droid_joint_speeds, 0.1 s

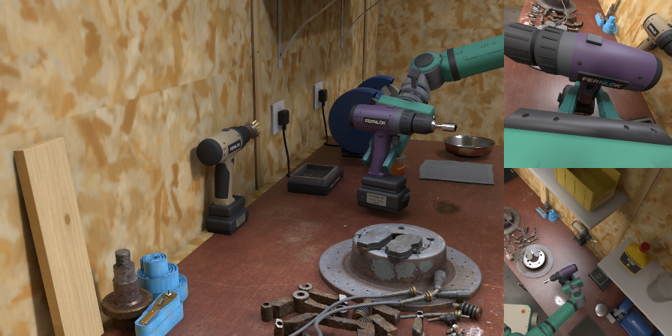R joints 129 100 -107 90 -26 61 -98, 258 -550 1023, 70 32 -64, 50 -86 12, 38. Camera 960 485 1375, -35 -89 -28, -93 37 -3

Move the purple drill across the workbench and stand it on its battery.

[0.02, -0.04, -0.06, 0.09, -0.04, -0.11, -0.02, 0.78]
